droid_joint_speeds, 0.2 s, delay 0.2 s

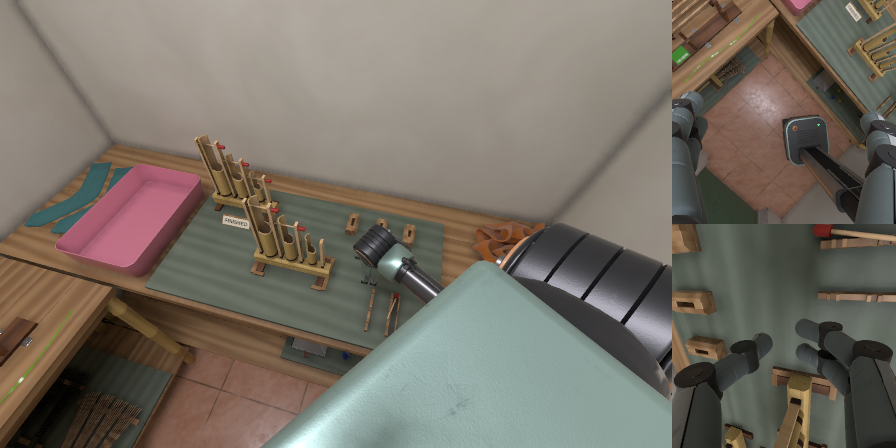R joints -15 21 107 3 -82 -121, 388 -390 135, 20 -27 -94, -58 74 -34, 19, tips 0 -18 145, 12 18 147, -12 18 146. L joints 35 113 113 -54 87 -74, 386 398 720, 39 -19 -90, -16 -98 14, 126, tips 0 75 145, 12 -74 147, -12 -74 147. Torso joints 902. Base. Head -38 52. Camera 111 -46 877, 49 -38 -78, -61 -79 0

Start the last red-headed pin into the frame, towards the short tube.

[-0.31, 0.24, -0.14, 0.19, 0.44, 0.13, 0.84, 0.000, 0.000, 0.000, 0.000, 0.000, 0.000, 0.000, 0.000, 0.000, 0.01, 0.00, 0.00, 0.00, 0.00, 0.00, 0.00, 0.000, 0.000, 0.000, 0.000, 0.000, 0.000, 0.000, 0.000, 0.000, 0.000, 0.000, 0.000, 0.00, 0.00, 0.00]
